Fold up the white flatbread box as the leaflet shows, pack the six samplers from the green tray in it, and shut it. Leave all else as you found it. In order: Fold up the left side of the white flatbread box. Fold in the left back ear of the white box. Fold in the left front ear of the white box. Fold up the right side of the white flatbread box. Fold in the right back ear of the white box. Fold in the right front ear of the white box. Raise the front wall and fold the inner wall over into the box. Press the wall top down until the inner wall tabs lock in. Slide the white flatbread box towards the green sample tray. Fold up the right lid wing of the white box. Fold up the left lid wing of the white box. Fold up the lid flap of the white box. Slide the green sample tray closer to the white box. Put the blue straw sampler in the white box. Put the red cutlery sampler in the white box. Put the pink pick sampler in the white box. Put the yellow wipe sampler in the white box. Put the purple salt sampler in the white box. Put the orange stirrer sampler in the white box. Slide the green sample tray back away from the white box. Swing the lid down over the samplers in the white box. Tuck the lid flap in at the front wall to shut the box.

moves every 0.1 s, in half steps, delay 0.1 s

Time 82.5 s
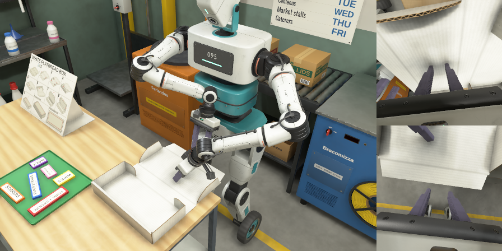C536 R509740524483597482427500569050e451651549 L488741485463586535432500427034e583657456

R499502499500500500500
hold
R496514493
R491534487
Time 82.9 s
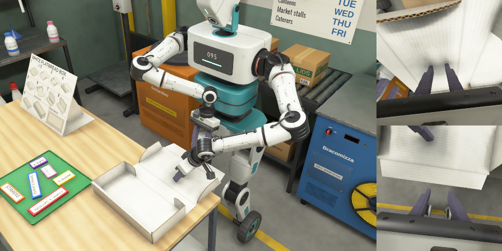C536 R509741523482597482427500569050e451652549 L488741485463586535432500427034e583657456

R487540485500500500500
R481530482
R483508481
R488484487
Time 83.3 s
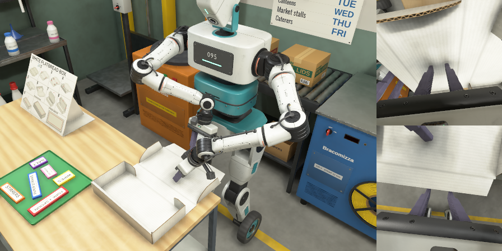C536 R506747520482597482427500569050e450655550 L488741485463586535432500427034e583657456

R488470487
R483464481
R477464475
R471466467
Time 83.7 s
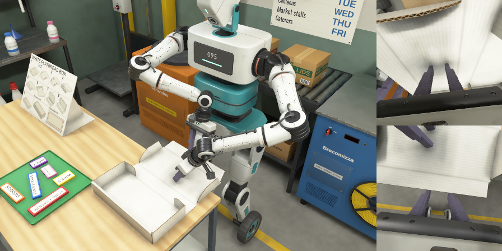C536 R505740519483597483427499568049e448650551 L488741484462586535432500427034e583657456

R467472463
R463480458
R465492461
R471500470
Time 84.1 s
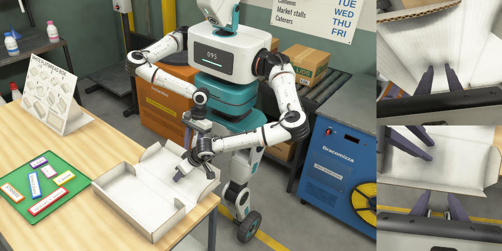C536 R500735513483597482427500568050e445647553 L488741484462586535432500427034e583657456

R475502474e499490501
R477502475e500492500
R487494488501502499500
R504480513510502491500
